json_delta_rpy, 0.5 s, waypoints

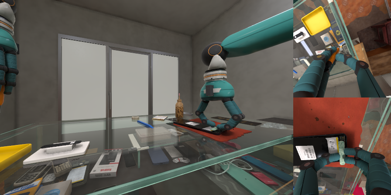R 389 -353 15, -4 0 -100, -98 -19 4, 8, tips 0 -13 129, 12 12 130, -12 12 131. L 576 231 144, -6 -5 -100, 50 86 -7, 0, tips 0 -7 136, 12 -22 156, -12 -15 155. Base. Head -22 0. Camera 191 -35 112, 92 -38 0, -38 -92 0

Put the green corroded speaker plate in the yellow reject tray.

{"right": {"position": {"x": 11.4, "y": 109.4, "z": 0.7}, "rotation": {"roll": -0.1, "pitch": 0.5, "yaw": -22.0}, "grip": 0.00, "thumb": {"thumb_x": 0.0, "thumb_y": 3.6, "thumb_z": -2.0}, "index": {"index_x": 0.0, "index_y": -3.7, "index_z": -1.8}, "middle": {"middle_x": 0.0, "middle_y": -3.9, "middle_z": -1.8}}, "left": {"position": {"x": 0.5, "y": 0.4, "z": -0.6}, "thumb": {"thumb_x": 0.0, "thumb_y": -1.3, "thumb_z": -0.7}, "index": {"index_x": 0.0, "index_y": 4.5, "index_z": -1.2}, "middle": {"middle_x": 0.0, "middle_y": 1.0, "middle_z": 0.1}}, "base": {"forward": 0.0, "left": 0.1, "turn_left": 0.0}}
